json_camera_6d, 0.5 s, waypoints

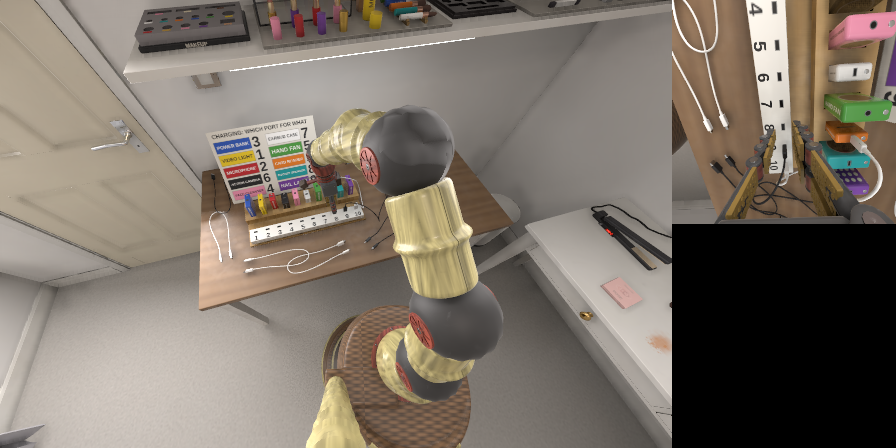R -13 -73 897, 12 49 87, -25 -83 50, 27. Base. Camera 828, 0 -51 -86
{"arm": {"position": [-0.013, -0.073, 0.897], "rotation": [-0.960, 0.278, -0.027, -0.254, -0.828, 0.499], "gripper": 0.027}, "base": [0.000, 0.000, 0.000]}

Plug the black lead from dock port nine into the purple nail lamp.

{"arm": {"position": [0.000, -0.151, 0.791], "rotation": [-0.759, 0.601, -0.250, -0.647, -0.653, 0.395], "gripper": 0.027}, "base": [0.000, 0.000, 0.000]}
